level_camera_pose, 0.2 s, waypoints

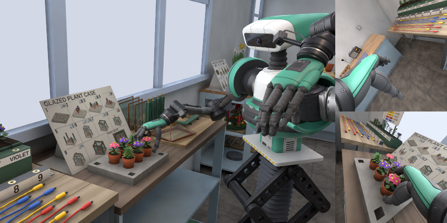R -67 484 1189, -20 93 -32, -92 -29 -27, 58, tips 15 10 125, 24 83 125, 7 83 126, -10 41 62, -22 39 55. L 239 178 600, 0 100 -1, 81 0 58, 96, tips 15 12 123, 21 -106 124, 4 -106 125, -13 -107 122, -28 -104 102. Base. Camera 550, 1 26 96, 100 -5 0
R483621547480593468408471473058t500500500i500500500m500500500r500500500l500500500 L560544400500600499581500558096t500500500i500500500m500500500r500500500l500500500 B500500500

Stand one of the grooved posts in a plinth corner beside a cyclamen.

R483616547r500500503l501500501
